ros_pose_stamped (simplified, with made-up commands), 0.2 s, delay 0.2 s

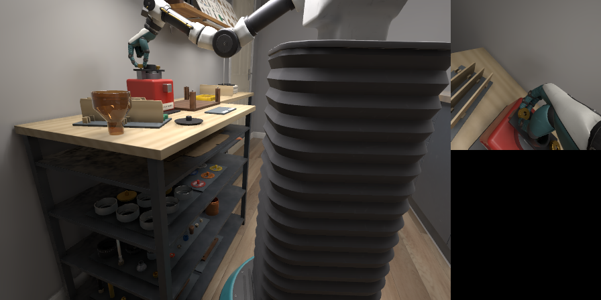R 639 -392 1051, -3 1 -100, 99 -13 -3, 17, tips 13 31 124, 24 62 125, 6 64 125, -10 43 56, -22 42 51. Base. Camera 256 624 1025, 2 -95 -32, -100 -3 2
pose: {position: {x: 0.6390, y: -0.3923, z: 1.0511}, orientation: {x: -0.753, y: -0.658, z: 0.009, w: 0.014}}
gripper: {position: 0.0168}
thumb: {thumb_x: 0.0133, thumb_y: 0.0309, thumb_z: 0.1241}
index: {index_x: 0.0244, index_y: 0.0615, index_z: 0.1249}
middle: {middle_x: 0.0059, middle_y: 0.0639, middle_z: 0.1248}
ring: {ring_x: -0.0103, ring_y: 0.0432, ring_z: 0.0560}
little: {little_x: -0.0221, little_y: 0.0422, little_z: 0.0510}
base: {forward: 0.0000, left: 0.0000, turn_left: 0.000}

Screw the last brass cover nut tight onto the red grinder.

pose: {position: {x: 0.6384, y: -0.3929, z: 1.0501}, orientation: {x: -0.757, y: -0.653, z: 0.013, w: 0.016}}
gripper: {position: 0.0019}
thumb: {thumb_x: 0.0166, thumb_y: 0.0500, thumb_z: 0.1180}
index: {index_x: 0.0214, index_y: 0.0508, index_z: 0.1218}
middle: {middle_x: 0.0057, middle_y: 0.0559, middle_z: 0.1226}
ring: {ring_x: -0.0106, ring_y: 0.0427, ring_z: 0.0555}
little: {little_x: -0.0218, little_y: 0.0422, little_z: 0.0511}
